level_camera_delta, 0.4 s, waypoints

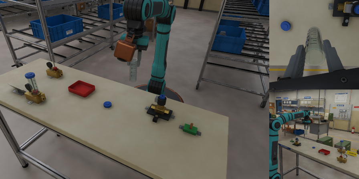R 13 343 700, 1 100 -1, 98 -1 -20, 33. Base. Camera 620, 3 57 82, 100 -5 0

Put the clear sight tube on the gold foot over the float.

R351501593501517501496 B500500500
